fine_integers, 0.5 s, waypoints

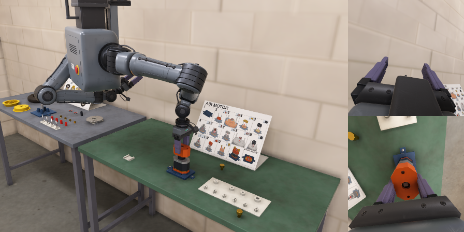R 314 -319 988, 0 0 -100, -94 -35 0, 55. L 328 233 1246, 86 0 51, 0 -100 0, 94. Base. Camera -401 -1396 1640, 49 80 -35, 85 -52 2
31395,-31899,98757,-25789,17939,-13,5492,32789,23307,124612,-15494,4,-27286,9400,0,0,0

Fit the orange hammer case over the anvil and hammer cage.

31460,-32017,97593,-25805,17940,-66,4491,32816,23259,124613,-15506,-3,-27279,9400,15,3,-1
